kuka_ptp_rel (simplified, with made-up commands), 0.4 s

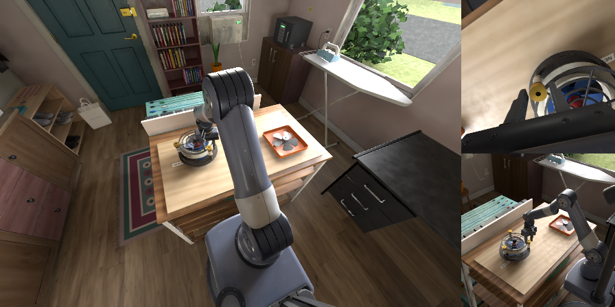R joints -4 46 80 0 54 -165, 552 32 163, 0 0 -100, 19 98 0, 39. Torso joints 578. Base. Head -22 52. Camera 11 126 797, 57 -23 -79, -37 -93 0

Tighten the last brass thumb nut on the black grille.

PTP_REL {A1 0.21, A2 -0.15, A3 0.23, A4 0.51, A5 -0.21, A6 -0.78}
GRIP(31.2)
